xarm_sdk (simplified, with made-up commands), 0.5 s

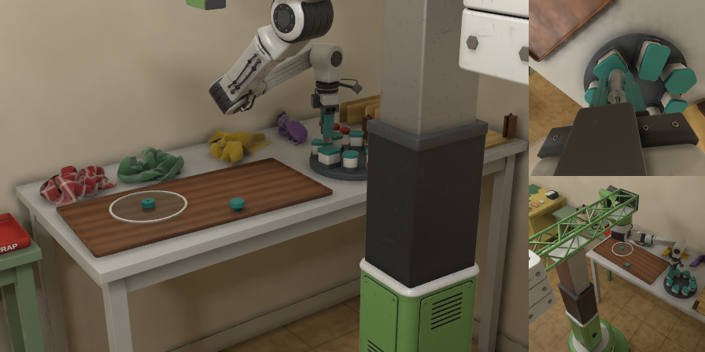R 639 -290 126, 0 1 -100, 93 -37 0, 25. Base. Camera -1069 922 810, 80 -47 -37, -51 -86 -3
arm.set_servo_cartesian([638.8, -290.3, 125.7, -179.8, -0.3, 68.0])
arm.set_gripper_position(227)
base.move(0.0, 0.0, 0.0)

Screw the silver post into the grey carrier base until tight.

arm.set_servo_cartesian([634.0, -383.0, 88.6, -180.2, -0.1, 70.7])
arm.set_gripper_position(127)
base.move(0.1, 0.2, 0.0)
